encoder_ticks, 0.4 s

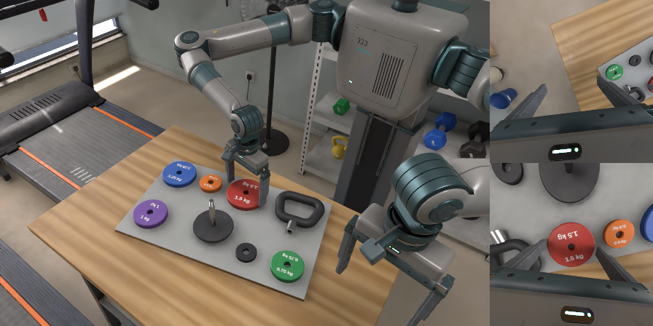R joints 83 33 -98 113 -101 81 -99, 529 -123 893, 0 0 -100, 0 -100 0, 128. L joints 103 45 -93 79 -82 97 -145, 687 356 1118, 0 0 -100, 0 -100 0, 128. Torso joints 747. Base. Camera 1069 415 1698, -52 -52 -67, -72 70 1
2991,2426,930,3338,904,2972,927,128,3216,2558,989,2952,1111,3155,397,128,747,0,0,2048

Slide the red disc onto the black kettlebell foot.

2977,2424,923,3331,888,2963,925,128,3216,2558,989,2951,1111,3155,397,128,747,0,0,2048
